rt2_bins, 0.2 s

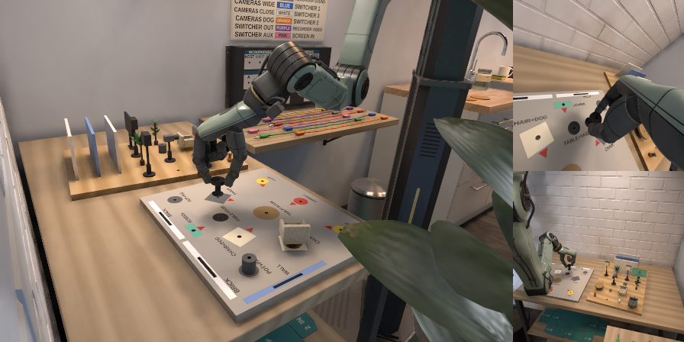R 327 522 100, 3 0 -100, 99 15 3, 13, tips 20 33 148, 21 77 150, 8 54 75, -13 52 68. Base. Camera 60 1111 397, 27 -88 -40, -95 -32 5

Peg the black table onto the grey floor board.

0 119 138 117 128 128 129 255 128 128 128 128 128 128 128 128 128 128 128 128 128 128 128
